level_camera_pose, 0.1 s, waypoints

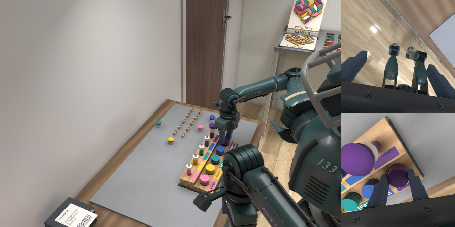R 214 855 1060, 0 100 0, 73 0 69, 35. L 127 626 443, 0 100 0, -12 0 99, 110. Base. Camera 913, -1 56 83, 100 3 0
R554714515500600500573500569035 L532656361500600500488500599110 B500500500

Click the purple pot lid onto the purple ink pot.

R554715515500600500572500570048
